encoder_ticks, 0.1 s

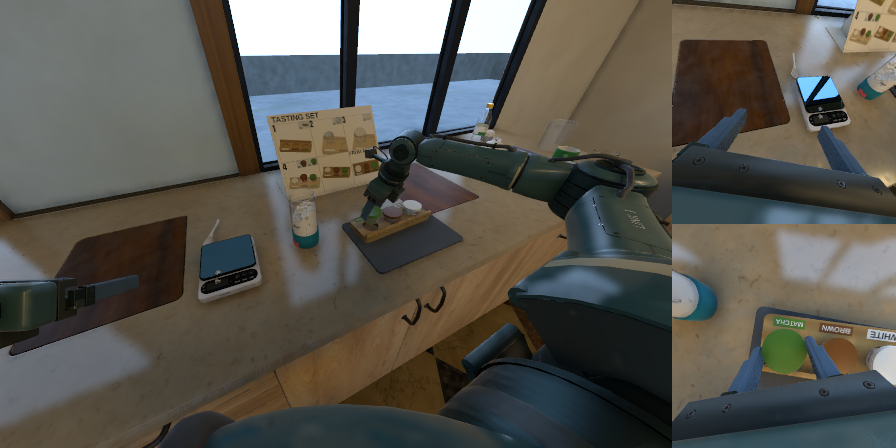R joints 87 71 -87 96 86 -71 5, 517 -387 82, 32 10 -94, 34 -94 2, 57. L joints 115 67 -117 130 57 -43 53, 483 187 153, 68 -35 -64, -45 -89 0, 100. Torso joints 356. Base. Camera 105 -42 446, 69 -38 -62, -48 -88 0
3042,2856,1056,3140,3030,1240,2107,57,3353,2815,722,3532,2692,1556,2652,100,356,0,0,2048

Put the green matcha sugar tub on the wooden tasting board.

3035,2858,1054,3142,3026,1249,2108,47,3353,2815,722,3532,2692,1556,2652,100,356,0,0,2048
